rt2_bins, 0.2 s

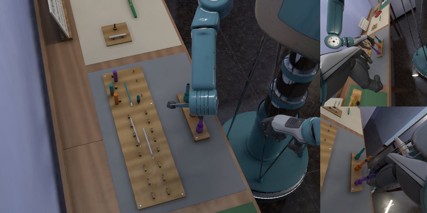R 416 -143 123, 0 0 -100, -95 -30 0, 17, tips 15 31 124, 21 63 126, 4 62 125. L 421 99 206, 0 0 -100, 0 100 0, 29, tips 16 -17 107, 16 -77 108, 6 -44 75. Base. Camera 1018 160 1097, -45 -35 -82, -62 79 0

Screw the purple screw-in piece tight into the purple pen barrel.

0 128 128 128 128 128 128 210 128 128 128 128 128 128 128 128 128 128 128 128 128 128 128 178 128 128 128 128 128 128 128 128 128 128 128 128
